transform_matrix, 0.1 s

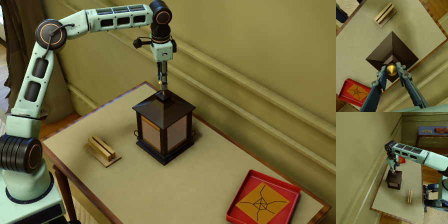R 587 127 331, 1 0 -100, 27 96 0, 28. Base. Camera 0 -965 1285, 36 65 -66, 87 -50 -2
matrix: -0.964 0.267 0.006 0.587 0.267 0.964 0.000 0.127 -0.005 0.002 -1.000 0.331; gripper: 0.028
base: 0.000 0.000 0.000

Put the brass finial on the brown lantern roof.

matrix: -0.964 0.267 0.006 0.588 0.267 0.964 0.000 0.126 -0.006 0.002 -1.000 0.326; gripper: 0.019
